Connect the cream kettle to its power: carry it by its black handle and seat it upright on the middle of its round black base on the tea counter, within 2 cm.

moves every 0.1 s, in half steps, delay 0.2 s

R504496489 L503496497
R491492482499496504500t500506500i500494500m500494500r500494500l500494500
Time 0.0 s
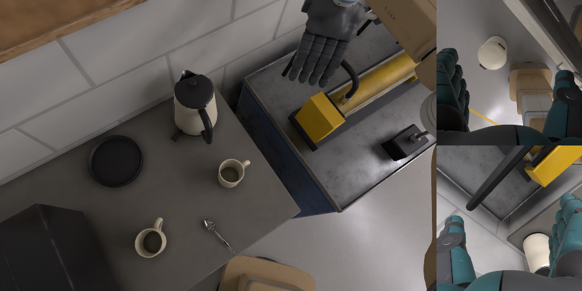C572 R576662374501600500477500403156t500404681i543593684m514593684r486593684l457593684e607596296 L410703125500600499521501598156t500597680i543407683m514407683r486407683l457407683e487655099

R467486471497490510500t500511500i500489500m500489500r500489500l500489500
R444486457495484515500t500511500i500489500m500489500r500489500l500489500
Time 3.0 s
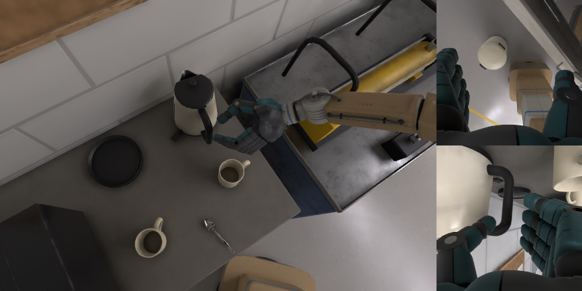C572 R513695322414550492509500400044t500463680i543533683m514533683r486533683l457533683e628615290 L410703125500600499521501598156t500597680i543407683m514407683r486407683l457407683e487654099

R461518492t500502500i500499500m500499500r500499500l500499500
R477510493t500505499i500498500m500498500r500498500l500498500
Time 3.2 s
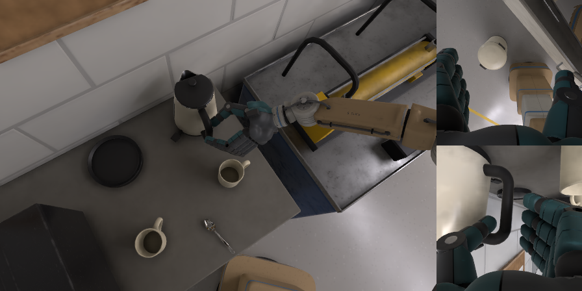C572 R507699322414550492509500400040t500466680i543532683m514532683r486532683l457532683e627626288 L410703125500600499521501598156t500597680i543407683m514407683r486407683l457407683e487654099

R494502494t500496502i500502501m500502501r500502501l500502501
hold
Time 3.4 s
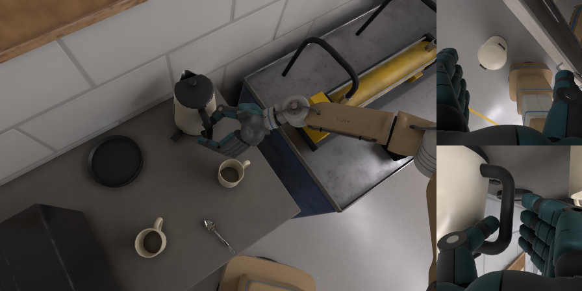C572 R504700321414550492509500400036t500468679i543530683m514530683r486530683l457530683e626629288 L410703125500600499521501598156t500597680i543407683m514407683r486407683l457407683e487654099

R505494497
Rt500498500
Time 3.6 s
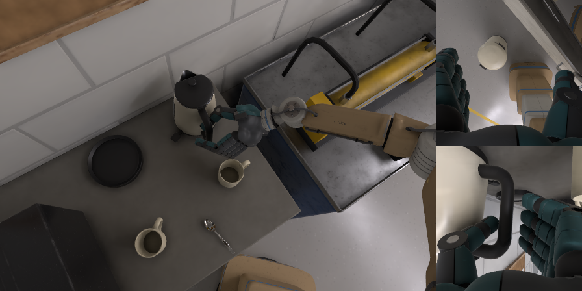C572 R503701321414550492509500400038t500467680i543531683m514531683r486531683l457531683e625632288 L410703125500600499521501598156t500597680i543407683m514407683r486407683l457407683e487655099

Rt500503500i500497500m500497500r500497500l500497500
R507492498t500505500i500495500m500495500r500495500l500495500
R511488499i500495500m500495500r500495500l500495500
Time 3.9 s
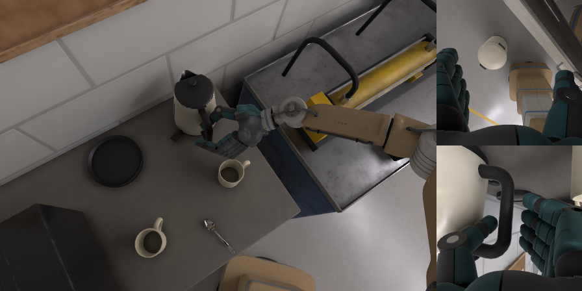C572 R503701321414550492509500400040t500466680i543532684m514532684r486532684l457532684e625632288 L410703125500600499521501598156t500597680i543407683m514407683r486407683l457407683e487654099

Rt500505500i500495500m500495500r500495500l500495500
Rt500505500i500495500m500495500r500495500l500495500
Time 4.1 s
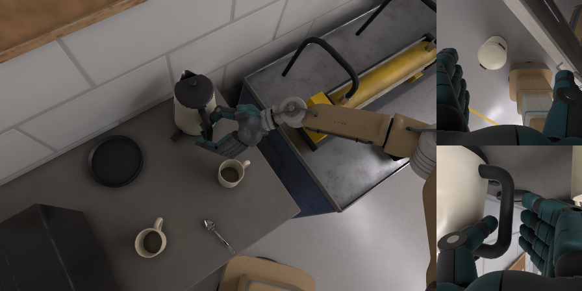C572 R503701321414550492509500400035t500468680i543529684m514529684r486529684l457529684e625630288 L410703125500600499521501598156t500597680i543407683m514407683r486407683l457407683e487654099

Rt500501500i500495500m500495500r500495500l500495500
Ri500495500m500495500r500495500l500495500
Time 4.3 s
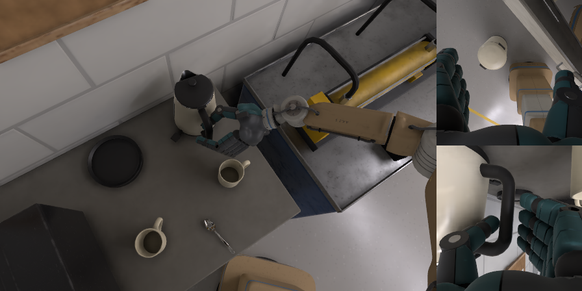C572 R504700321414550492509500400030t500470681i543526684m514526684r486526684l457526684e625630288 L410703125500600499521501598156t500597680i543407683m514407683r486407683l457407683e487654099

Ri500495500m500495500r500495500l500495500
Ri500495500m500495500r500495500l500495500
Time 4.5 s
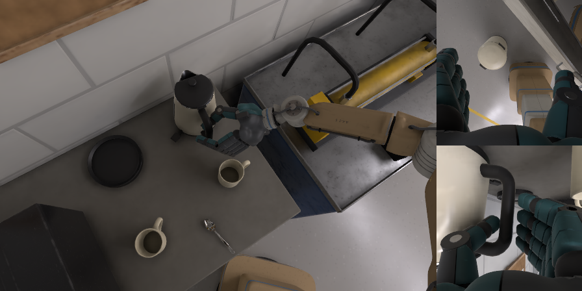C572 R504700321414550492509500400026t500471681i543523684m514523684r486523684l457523684e625630288 L410703125500600499521501598156t500597680i543407683m514407683r486407683l457407683e487654099

Ri500495500m500495500r500495500l500495500
Ri500495500m500495500r500495500l500495500
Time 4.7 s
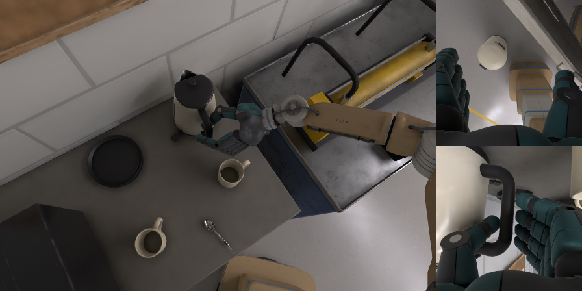C572 R504700321414550492509500400024t500470681i543520684m514520684r486520684l457520684e625630288 L410703125500600499521501598156t500597680i543407683m514407683r486407683l457407683e487654099

Ri500495500m500495500r500495500l500495500
Ri500495500m500500499r500495500l500495500
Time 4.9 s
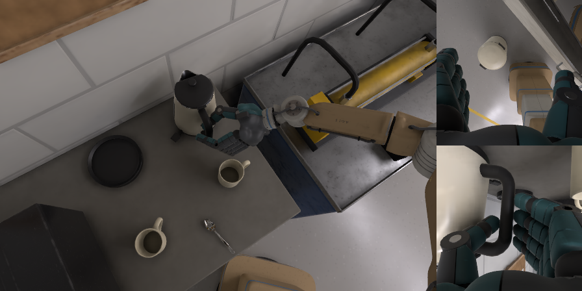C572 R504700321414550492509500400021t500470681i543517684m514517684r486517684l457517684e625630288 L410703125500600499521501598156t500597680i543407683m514407683r486407683l457407683e487654099

Ri500494500m500501500r500494500l500494500
Ri500499500r500494500l500494500
hold
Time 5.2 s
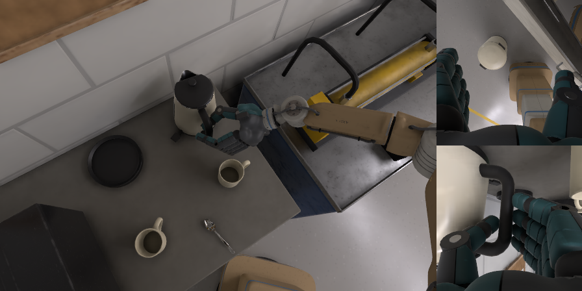C572 R504700321414550492509500400019t500469681i543514684m514514684r486514684l457514684e625630288 L410703125500600499521501598156t500597680i543407683m514407683r486407683l457407683e487654099

Ri500498499m500499499r500496499l500496499
Rt500511497i500494498m500494498r500494498l500494498
Rt500521493i500490496m500490496r500490496l500490496
Rt500528489i500487495m500487495r500487495l500487495
hold
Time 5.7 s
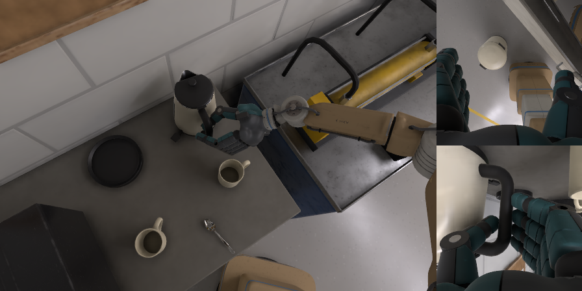C572 R504700321414550492509499400017t500471680i543513684m514513684r486513684l457513684e625630288 L410703125500600499521501598156t500597680i543407683m514407683r486407683l457407683e487654099

Rm500487495
Ri500488495r500488495l500488495
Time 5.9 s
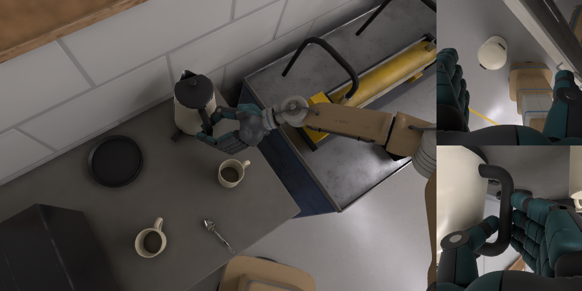C572 R504700321414550492509499400016t500471680i543513684m514513684r486513684l457513684e625630288 L410703125500600499521501598156t500597680i543407683m514407683r486407683l457407683e487654099

hold
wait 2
R505488497507500504500
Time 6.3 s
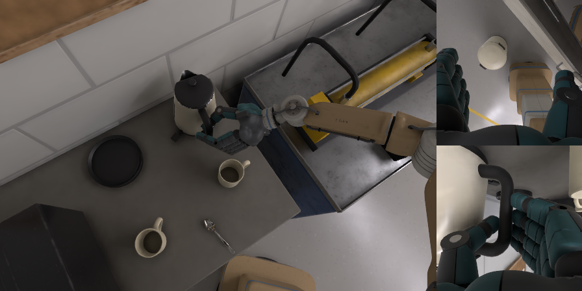C572 R504700321414551491509498400015t500471680i543513684m514513684r486512684l457512684e625630288 L410703125500600499521501598156t500597680i543407683m514407683r486407683l457407683e487655099

R506482496511500506500
R504470495511500504500
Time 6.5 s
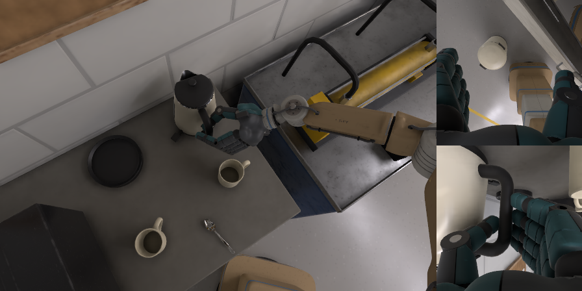C572 R504700321414550491509499400015t500471680i543513684m514513684r486512684l457512684e625630288 L410703125500600499521501598156t500597680i543407683m514407683r486407683l457407683e487655099

R502458492511500504500 L504496495
R503454490
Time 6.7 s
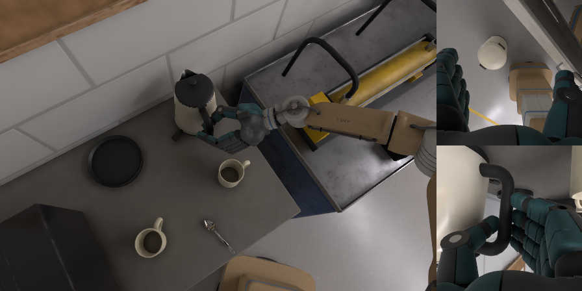C572 R504699322414550493509501400016t500470681i543513684m514513684r486512684l457512684e626627288 L410703126500600499521501598156t500597680i543407683m514407683r486407683l457407683e487655099

R502454492
R506456496
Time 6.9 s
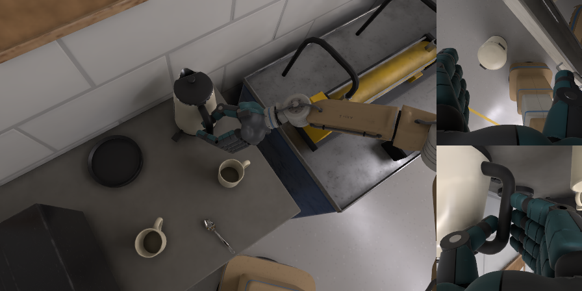C572 R504695321414550493509501400017t500469681i543512684m514512684r486512684l457512684e626621290 L410703125500600499521501598156t500597680i543407683m514407683r486407683l457407683e487655099

R505464497
hold
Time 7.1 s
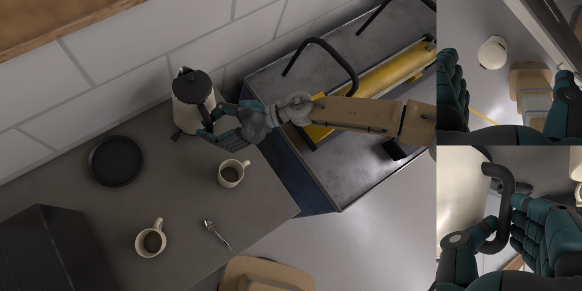C572 R504691321414550493509501400017t500469681i543512684m514512684r486512684l457512684e625615291 L410703125500600499521501598156t500597680i543407683m514407683r486407683l457407683e487655099

R505486497
hold
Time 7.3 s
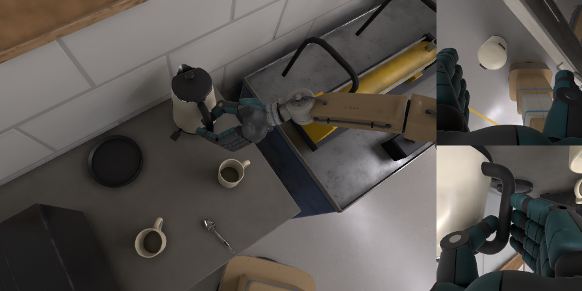C572 R504690321414550493509501400017t500469681i543512684m514512684r486512684l457512684e625613291 L410703125500600499521501598156t500597680i543407683m514407683r486407683l457407683e487655099

Rt500529488m500489495
hold
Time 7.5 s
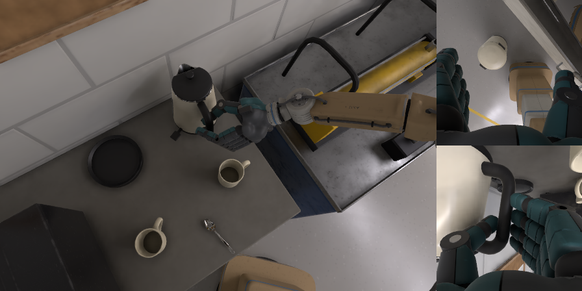C572 R504690321414550493509501400017t500469681i543512684m514512684r486512684l457512684e625613291 L410703125500600499521501598156t500597680i543407683m514407683r486407683l457407683e487655099

hold
R497486491511496506500
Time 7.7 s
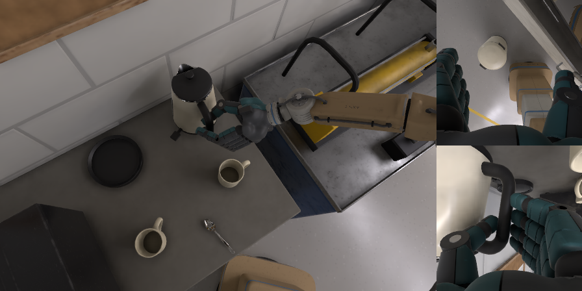C572 R504690321414550493509501400017t500469681i543512684m514512684r486512683l457512683e625613291 L410703125500600499521501598156t500597680i543407683m514407683r486407683l457407683e487655099

R485484481511494506500
R470484469515492507500
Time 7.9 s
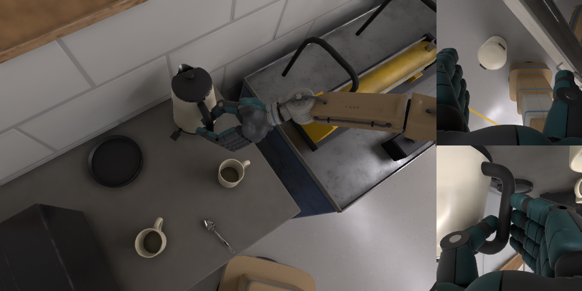C572 R504690321414550493509501400017t500469681i543512684m514512684r486512683l457512683e625613291 L410703125500600499521501598156t500597680i543407683m514407683r486407683l457407683e487655099

R458484461517488507500
R445484455517484507500
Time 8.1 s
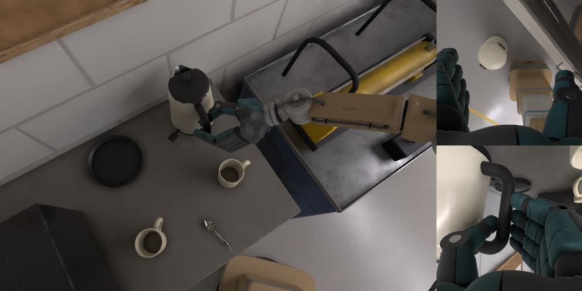C572 R500689318413549490513502401017t500469681i543512683m514512684r486512683l457512683e624616291 L410703125500600499521501598156t500597680i543407683m514407683r486407683l457407683e487655099

R440486451515482507500
R436488450513482506500
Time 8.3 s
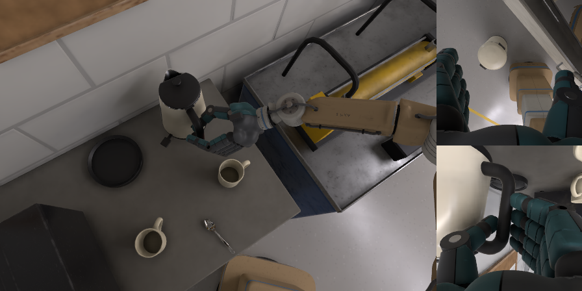C572 R494689313414549486518505402017t500469681i543512683m514512683r486512683l457512683e622623291 L410703125500600499521501598156t500597680i543407683m514407683r486407683l457407683e487655099

R436488450513484506500
R434486452513484506500
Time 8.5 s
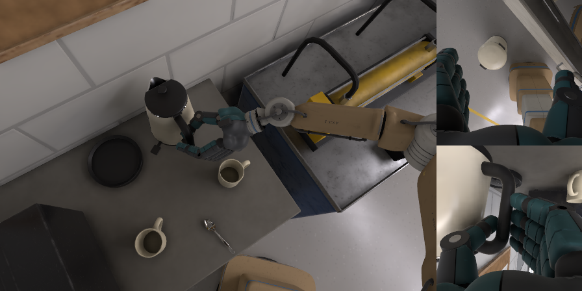C572 R489689309414548482523506403017t500469681i543512683m514512683r486512683l457512683e620627291 L410703125500600499521501598156t500597680i543407683m514407683r486407683l457407683e487655099

R432486455511482506500
R430488457509482505500
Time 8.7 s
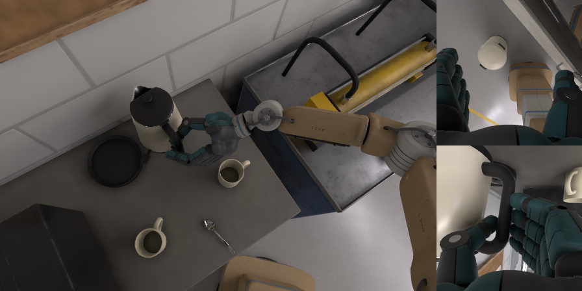C572 R479689303416549476531507405017t500469681i543512683m514512683r486512683l457512683e612639289 L410703125500600499521501598156t500597680i543407683m514407683r486407683l457407683e487655099

R430488457509482505500
R430488457508482507500
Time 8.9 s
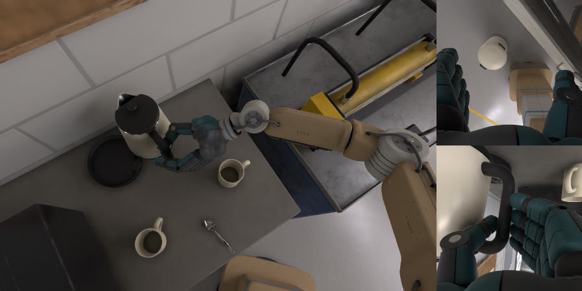C572 R474689299418549472536507407017t500469681i543512683m514512683r486512683l457512683e608643288 L410703125500600499521501598156t500597680i543407683m514407683r486407683l457407683e488655099

R432490457508484507500
R439492462508486507500
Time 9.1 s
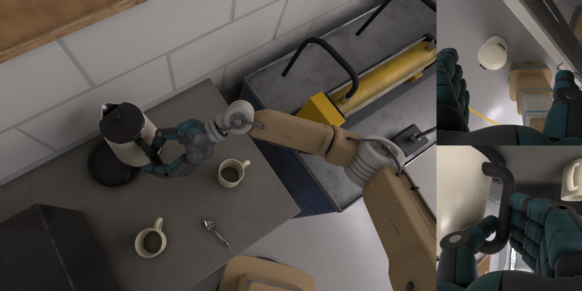C572 R464690294421550465544506410017t500469681i543512683m514512683r486512683l457512683e594652285 L410703125500600499521501598156t500597680i543407683m514407683r486407683l457407683e488655099

R448490467508488509500
R462490475508490509500
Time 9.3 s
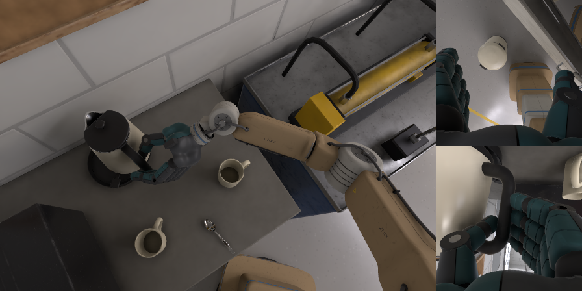C572 R458690291423550461548506412017t500469681i543512683m514512683r486512683l457512683e589655284 L410703125500600499521501598156t500597680i543407683m514407683r486407683l457407683e488655099

R478490484
R492488493508498509500
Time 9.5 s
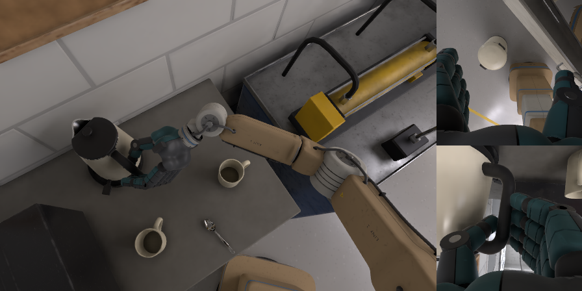C572 R452691287425550457553506415017t500469681i543512683m514512683r486512683l457512683e578658281 L410703125500600499521501598156t500597680i543407683m514407683r486407683l457407683e488655099

R501488496508500509500
hold
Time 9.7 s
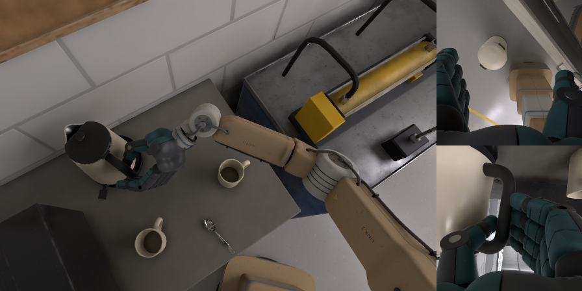C572 R450691286425550456554506416017t500469681i543512683m514512683r486512683l457512683e576658280 L410703125500600499521501598156t500597680i543407683m514407683r486407683l457407683e488655099

R503488497
R501486496509500511500
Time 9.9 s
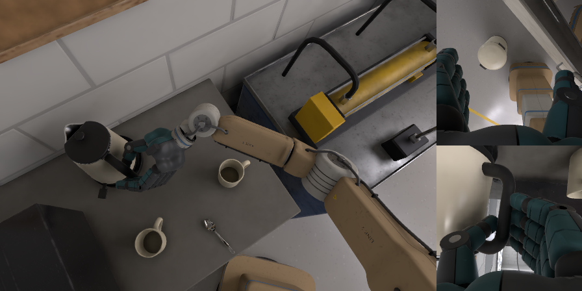C572 R450691286425550456553506416017t500469681i543512683m514512683r486512683l457512683e576658280 L410703125500600499521501598156t500597680i543407683m514407683r486407683l457407683e488655099

R501488496508500513500
R504492499
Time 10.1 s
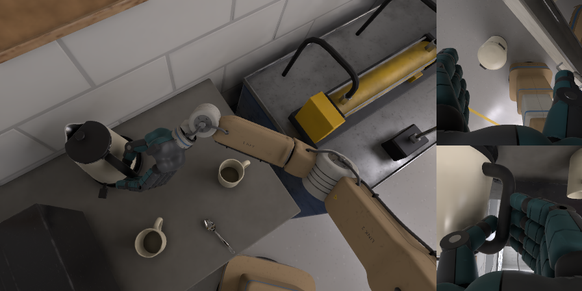C572 R450691286425550457553507416017t500469681i543512683m514512683r486512683l457512683e577658280 L410703125500600499521501598156t500597680i543407683m514407683r486407683l457407683e488655099

R508498507508500513500
R510502509
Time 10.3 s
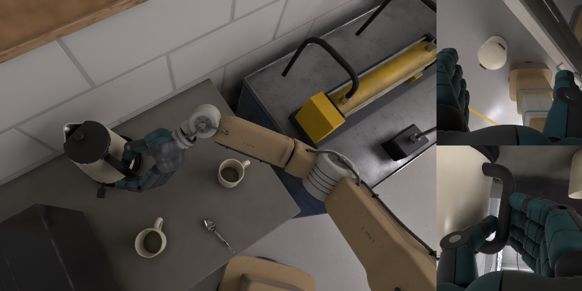C572 R450691286424549457553507416017t500469681i543512683m514512683r486512683l457512683e577659280 L410703125500600499521501598156t500597680i543407683m514407683r486407683l457407683e488655099

R507504504
R503506497
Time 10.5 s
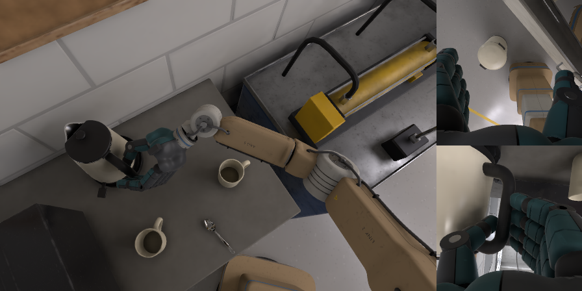C572 R451692288424548457553509416017t500469681i543512683m514512683r486512683l457512683e577659280 L410703125500600499521501598156t500597680i543407683m514407683r486407683l457407683e488655099

R502504494
R501502496
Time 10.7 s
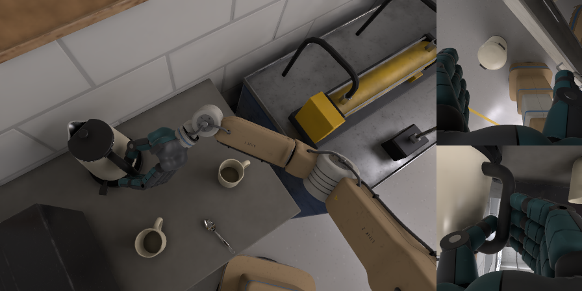C572 R451694288424548457553509416017t500469681i543512683m514512683r486512683l457512683e577660280 L410703125500600499521501598156t500597680i543407683m514407683r486407683l457407683e488655099

R503500497506500506500
R505498497
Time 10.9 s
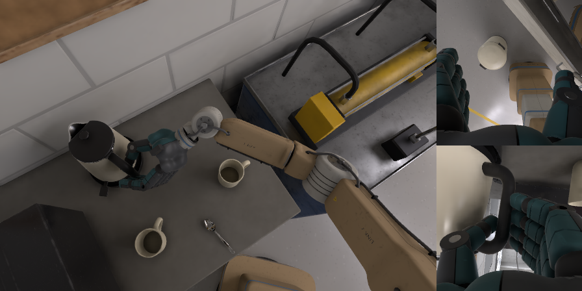C572 R451696288424548457553509416017t500469681i543512683m514512683r486512683l457512683e577660279 L410703125500600499521501598156t500597680i543407683m514407683r486407683l457407683e488655099

hold
hold
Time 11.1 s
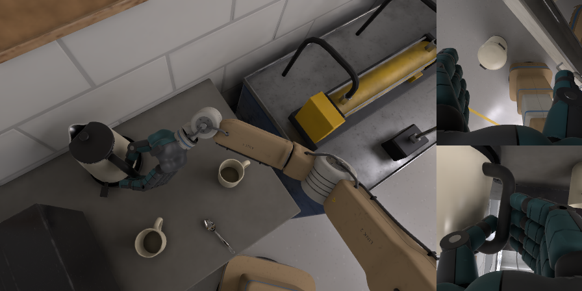C572 R451697288424549457553508416017t500469681i543512683m514512683r486512683l457512683e576660279 L410703125500600499521501598156t500597680i543407683m514407683r486407683l457407683e488655099

hold
hold
